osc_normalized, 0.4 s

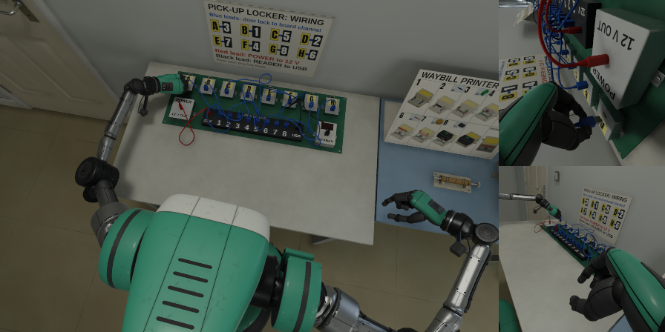R 329 -451 222, -12 55 -83, 75 59 29, 12, tips 15 28 124, 15 66 126, 6 44 74, -10 40 66, -21 39 60. L 706 345 70, 79 4 -61, -1 100 5, 3, tips 15 -36 124, 16 -61 126, 6 -45 62, -10 -43 56, -22 -42 51. Base. Camera 92 -82 1061, 31 7 -95, 23 -97 0

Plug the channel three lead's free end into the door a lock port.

[0.000, 0.000, 0.000, 0.000, 0.000, 0.000, 0.76, 0.000, 0.000, 0.000, 0.000, 0.000, 0.000, 0.000, 0.000, 0.000, 0.000, 0.000, 0.000, 0.000, 0.000, 0.000, 0.015, -0.031, -0.029, -0.105, 0.013, 0.038, 1.00, 0.000, 0.000, 0.000, 0.000, 0.000, 0.000, 0.000, 0.000, 0.000, 0.000, 0.000, 0.000, 0.000, 0.000, 0.000, 0.000, 0.000, 0.000]
